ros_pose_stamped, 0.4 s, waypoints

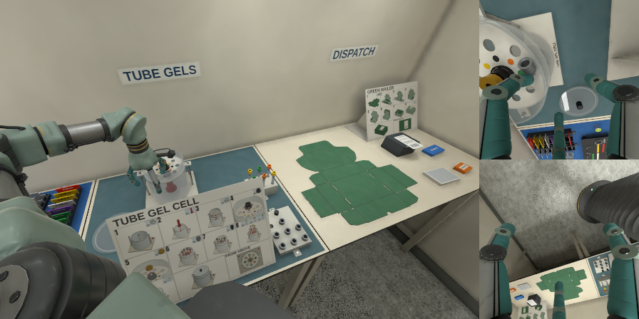R 309 -460 1345, 0 0 -100, 0 100 0, 142, tips 0 -82 147, 71 41 147, -71 41 147. L 342 578 1027, 0 1 -100, -31 -95 -1, 90, tips 0 53 147, 45 -27 147, -46 -27 147. Base. Head 33 40. Camera 95 47 1549, 64 41 -65, 54 -84 0
right_pose: {position: {x: 0.3089, y: -0.4598, z: 1.3452}, orientation: {x: 0.000, y: -1.000, z: 0.000, w: 0.001}}
right_gripper: {position: 0.1421}
right_thumb: {thumb_x: 0.0000, thumb_y: -0.0818, thumb_z: 0.1467}
right_index: {index_x: 0.0707, index_y: 0.0408, index_z: 0.1467}
right_middle: {middle_x: -0.0707, middle_y: 0.0408, middle_z: 0.1467}
left_pose: {position: {x: 0.3422, y: 0.5784, z: 1.0272}, orientation: {x: -0.987, y: 0.158, z: -0.002, w: 0.003}}
left_gripper: {position: 0.0896}
left_thumb: {thumb_x: 0.0000, thumb_y: 0.0530, thumb_z: 0.1468}
left_index: {index_x: 0.0450, index_y: -0.0271, index_z: 0.1471}
left_middle: {middle_x: -0.0456, middle_y: -0.0269, middle_z: 0.1466}
base: {forward: 0.0000, left: 0.0000, turn_left: 0.000}
head: {pan: 0.572, tilt: 0.701}

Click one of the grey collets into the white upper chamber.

right_pose: {position: {x: 0.3092, y: -0.4599, z: 1.3451}, orientation: {x: -0.001, y: -1.000, z: 0.000, w: 0.000}}
left_pose: {position: {x: 0.3355, y: 0.5838, z: 1.0301}, orientation: {x: -0.987, y: 0.163, z: 0.000, w: -0.003}}
left_gripper: {position: 0.0910}
left_index: {index_x: 0.0465, index_y: -0.0261, index_z: 0.1465}
left_middle: {middle_x: -0.0457, middle_y: -0.0271, middle_z: 0.1473}
base: {forward: 0.0002, left: -0.0002, turn_left: 0.001}
